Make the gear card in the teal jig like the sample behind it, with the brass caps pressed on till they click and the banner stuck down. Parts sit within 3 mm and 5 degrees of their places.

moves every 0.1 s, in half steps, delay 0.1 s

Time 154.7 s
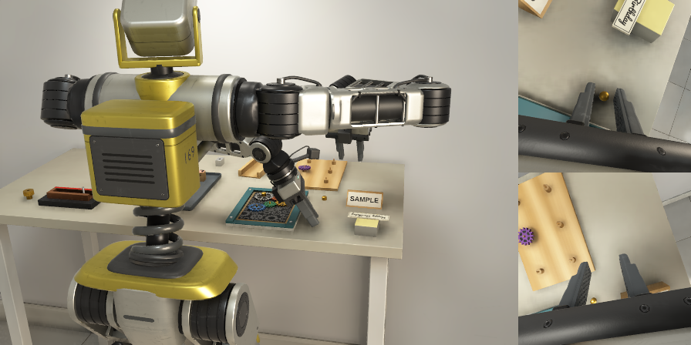C520 R556620602516591537592500461040e577563516 L526641552551586496493500400027e434589586

L500500500500500500473
hold
hold
hold
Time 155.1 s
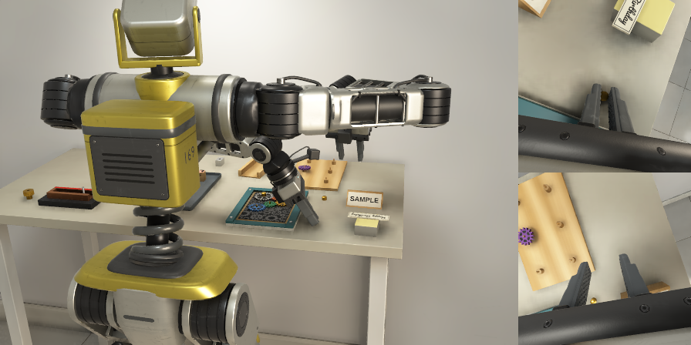C520 R556620602516591537592500461040e577563516 L526641552551586496493500400012e434589586

L500498500
L500492500e499504498
L500482500
L498466501
L498450504
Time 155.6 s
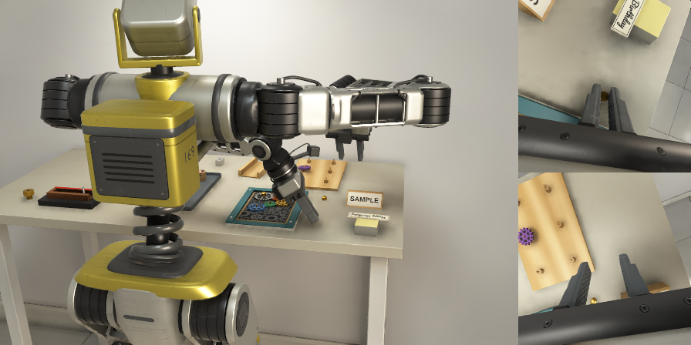C520 R556620602516591537592500461040e577563516 L526639552551586496493500400012e434589586

L488452519
L473464537
L457482560
L447494575
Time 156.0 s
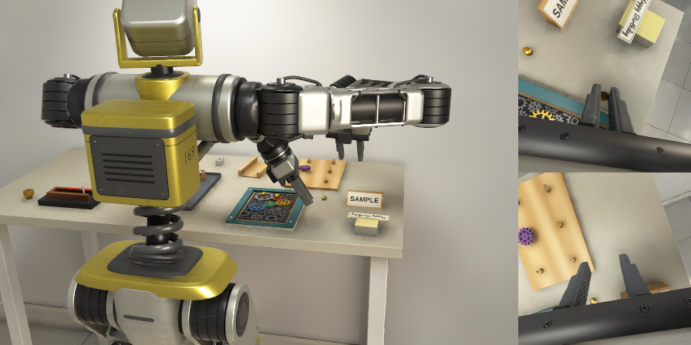C520 R556620602516591537592500461040e577563516 L522629557551586496493500400012e430584590

L443502580
L445506576
L458516559
L472526540
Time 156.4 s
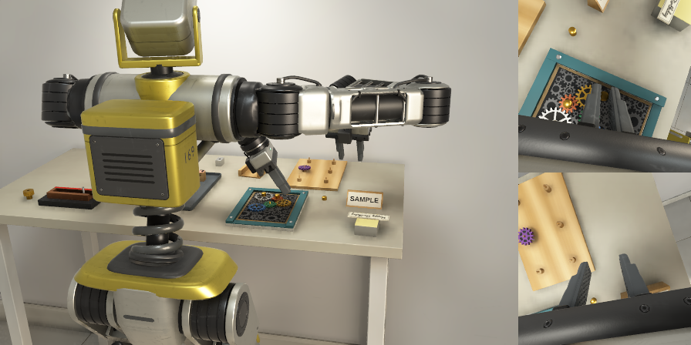C520 R555620602516591537592500461040e577563516 L510630574551586496493500400012e414582597

L486526520
L495518507
hold
hold
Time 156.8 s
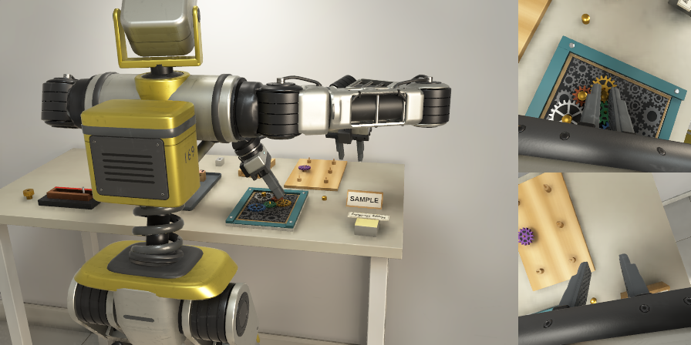C520 R556620602516591537592500461040e577563516 L507635578551586496493499400012e409584597

hold
L502500499
L505500497
L508500498
L509500499
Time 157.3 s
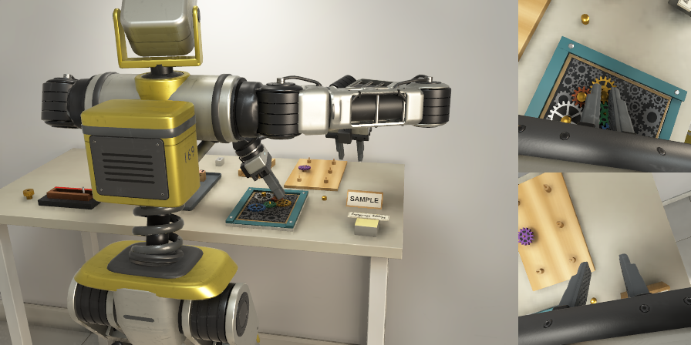C520 R556620602516591537592500461040e577563516 L508635577551586496493500400012e410584597

L509500499
L508500498
L506502499
hold
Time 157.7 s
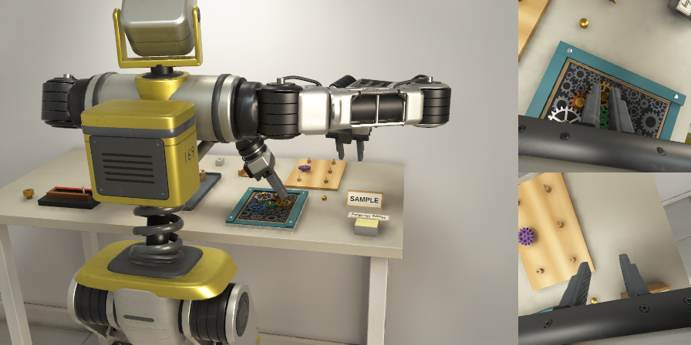C520 R556620602516591537592500461040e577563516 L510635577551586496493500400012e411584597

L502504499
L500508500
L500510500
L500508500
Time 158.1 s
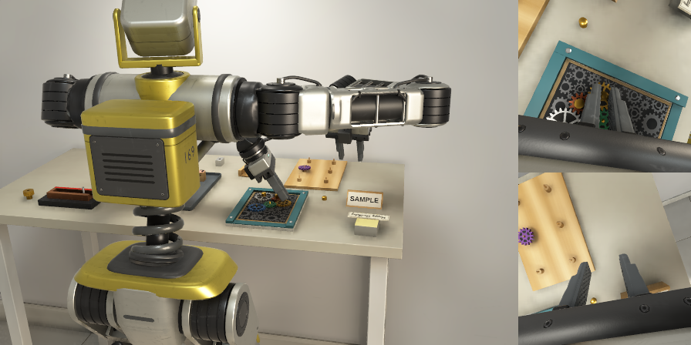C520 R556620602516591537592500461040e577563516 L510636577551586496493500400012e412584596

L500506500
hold
hold
hold
L500500500500500500510
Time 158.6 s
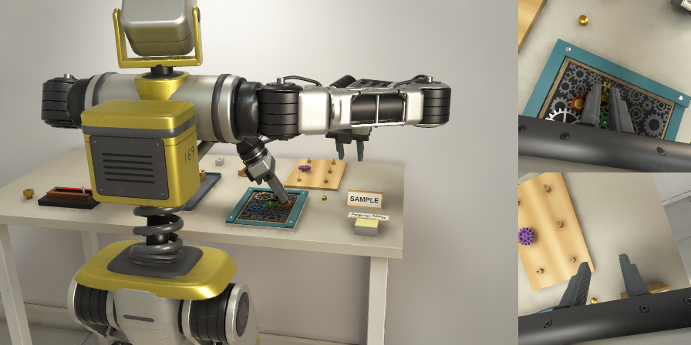C520 R556620602516591537592500461040e577563516 L510637577551586496493500400012e412585596

L500500500500500500508
hold
hold
L500496500
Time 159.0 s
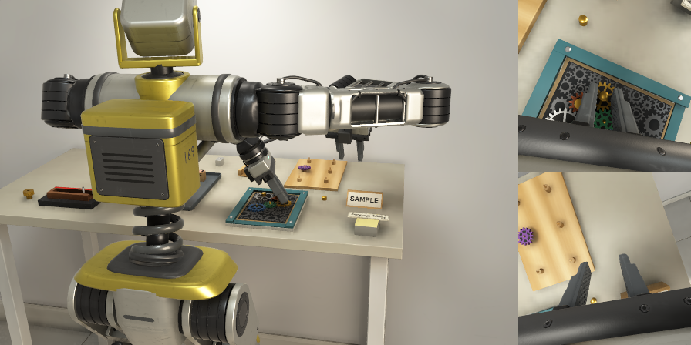C520 R556620602516591537592500461040e577563516 L510637577551586496493500400020e412585596

L500488500
L501484502
L503488501
L504494500
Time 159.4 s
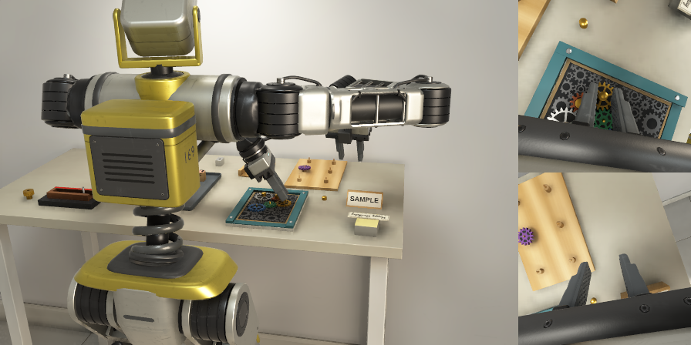C520 R556620602516591537592500461040e577563516 L510635577551586496493500400020e412584597

hold
L500500500
L500500500500500500480
hold
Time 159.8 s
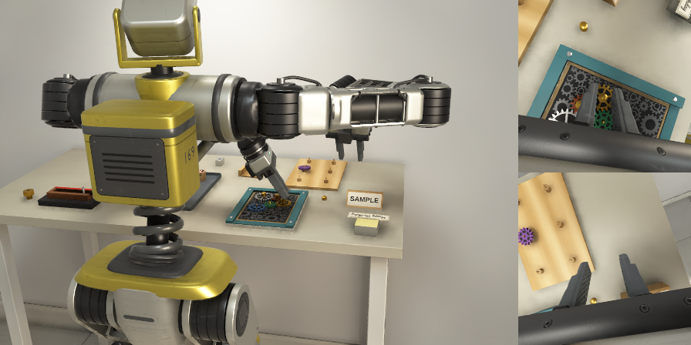C520 R556620602516591537592500461040e577563516 L511634577551586496493500400020e412583597

hold
hold
L499502498
L499506498
L500510500
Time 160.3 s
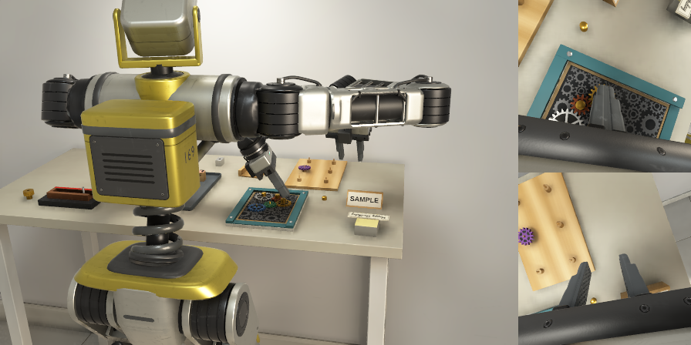C520 R556620602516591537592500461040e577563516 L511634577551586496493500400000e412584597

L501516502
L503524501
L503530501
L503536501
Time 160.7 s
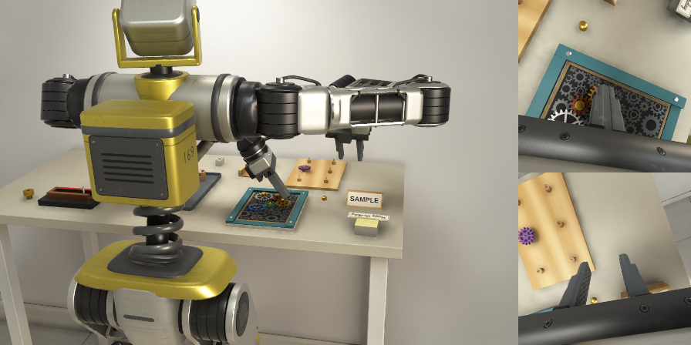C520 R555619602516591538592500461040e577563516 L511635577552585496493500400000e412584596

hold
hold
L500514500
R501502502500500500487 L498496501
